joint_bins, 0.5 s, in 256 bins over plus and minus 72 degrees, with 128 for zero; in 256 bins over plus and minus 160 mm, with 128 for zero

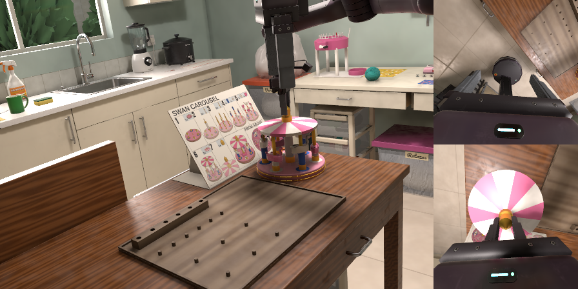R joints 93 56 -117 34 -77 21 -97, 491 -629 215, 0 0 -100, 24 97 0, 26. L joints 149 30 -126 106 -77 47 167, 444 159 478, 0 0 -100, 21 -98 0, 110. Torso joints 804. Base. Camera 399 797 586, 23 -92 -31, -97 -20 -13

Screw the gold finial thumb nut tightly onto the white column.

127 129 132 128 127 125 232 41 128 128 128 128 128 128 128 255 127 128 128 128
